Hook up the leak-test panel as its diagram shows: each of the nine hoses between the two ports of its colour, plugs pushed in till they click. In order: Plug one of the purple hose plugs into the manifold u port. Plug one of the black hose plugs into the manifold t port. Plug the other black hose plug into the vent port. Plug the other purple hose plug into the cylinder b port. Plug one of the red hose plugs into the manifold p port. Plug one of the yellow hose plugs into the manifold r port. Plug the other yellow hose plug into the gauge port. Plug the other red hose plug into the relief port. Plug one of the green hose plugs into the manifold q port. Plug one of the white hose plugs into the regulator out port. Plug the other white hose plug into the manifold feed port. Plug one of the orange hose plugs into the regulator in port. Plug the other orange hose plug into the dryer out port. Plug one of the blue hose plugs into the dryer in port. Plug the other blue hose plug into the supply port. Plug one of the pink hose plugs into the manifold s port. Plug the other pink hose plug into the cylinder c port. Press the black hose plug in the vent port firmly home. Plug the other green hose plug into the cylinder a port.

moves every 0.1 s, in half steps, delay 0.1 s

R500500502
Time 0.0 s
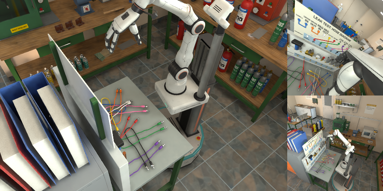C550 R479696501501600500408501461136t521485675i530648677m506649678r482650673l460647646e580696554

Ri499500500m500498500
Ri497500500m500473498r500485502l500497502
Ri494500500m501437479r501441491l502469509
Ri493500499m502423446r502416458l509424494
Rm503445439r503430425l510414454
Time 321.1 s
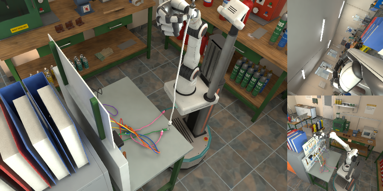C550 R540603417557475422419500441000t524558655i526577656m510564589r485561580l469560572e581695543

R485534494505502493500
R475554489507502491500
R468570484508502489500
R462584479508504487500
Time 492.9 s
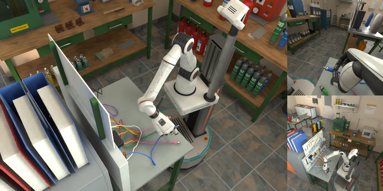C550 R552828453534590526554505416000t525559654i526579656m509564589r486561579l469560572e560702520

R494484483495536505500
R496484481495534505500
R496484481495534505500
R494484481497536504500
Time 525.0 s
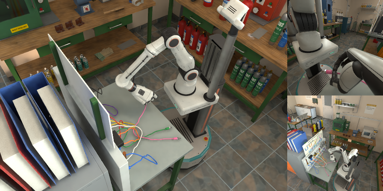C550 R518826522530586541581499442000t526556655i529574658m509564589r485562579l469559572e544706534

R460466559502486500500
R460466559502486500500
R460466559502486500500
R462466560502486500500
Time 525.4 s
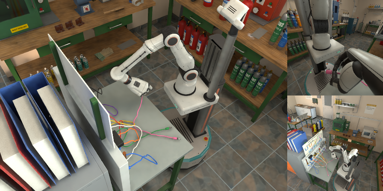C550 R508819535525587543587499450000t526556655i529574658m509564589r485562579l469559572e543706538

R464466562502486500500
R466466560504488501500
R464464562504486501500
R466464560502486500500
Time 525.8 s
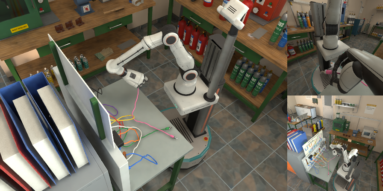C550 R499811549521587545591500459000t526556655i529574658m509564589r485562579l469559572e542706541

R468464560502486500500
R470464563502488500500
R470464563502488500500
R469464565502486500500t500514492i500486491
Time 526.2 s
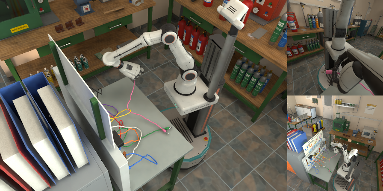C550 R491803562516587547595499468000t526556655i529574658m509564589r485562579l469559572e541706544

R470464563502486500500t500512493i500488492
R470462563502486500500t499514492i499487491
R471462565502486500500t498516492i498486491
R471462565502486502500t501516491i502484490
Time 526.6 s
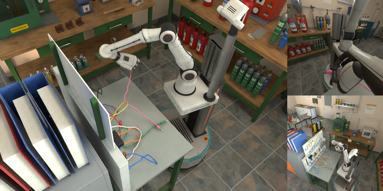C550 R484795576512587548597499477000t526556655i528575658m509564589r485562579l469559572e540707547

R472462563502488502500
R472462561502488500500
R470462563502486500500
R469462565504486503500
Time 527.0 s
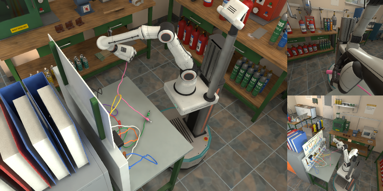C550 R477788590508587549599499486000t525556655i527575658m509564589r485562579l469559572e538708550

R472462563502486502500
R472462563502488502500
R472462563502490502500
R472462561502490500500
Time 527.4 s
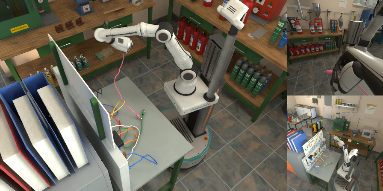C550 R469779605503587549600499496000t525556655i527575658m509564589r485562579l469559572e535710554

R472464559
R473468551504496503500
R479474540
R489482525
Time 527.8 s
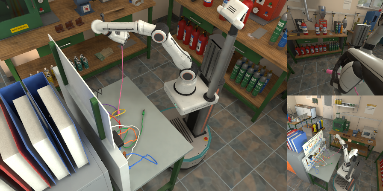C550 R462772618501587549600499500000t525556655i527575658m509564589r485562579l469559572e530715559

R495490509502498502500
R500494502
hold
hold
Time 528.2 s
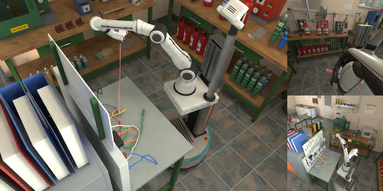C550 R460770622500587550600500501000t525556655i527575658m509564589r485562579l469559572e528717560

hold
hold
hold
R504498497
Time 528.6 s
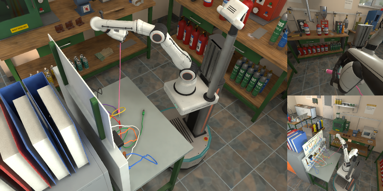C550 R460770622499587550600500501000t525556655i527575658m509564589r485562579l469559572e528716560

hold
hold
hold
hold
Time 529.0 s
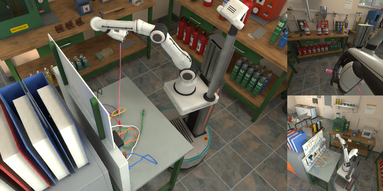C550 R460770621499587550600500501000t525556655i527575658m509564589r485562579l469559572e528716560

R496496516
R490496533500498500500
R484496544498496500500
R482494548
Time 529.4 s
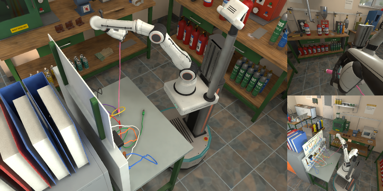C550 R459770625499587550600500502000t525556655i527575658m509564589r485562579l469559572e526718562

R479494550500496502500
R479496550500494502500
R482494546
R484492542502496500500
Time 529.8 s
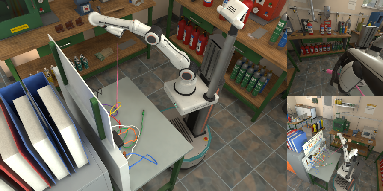C550 R454769636498588548600500504000t525556655i527575658m509564589r485562579l469559572e520726567

R486494532
R491496519502498502500
R497494508502498502500
hold
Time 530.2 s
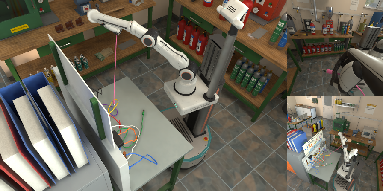C550 R451769643498588548600499506000t525556655i527575658m509564589r485562579l469559572e516733571

R500496498
hold
hold
hold
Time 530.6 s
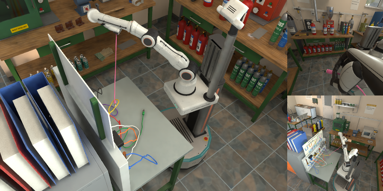C550 R451769644497588548600500507000t525556655i527575658m509564589r485562579l469559572e516733571

hold
hold
hold
hold
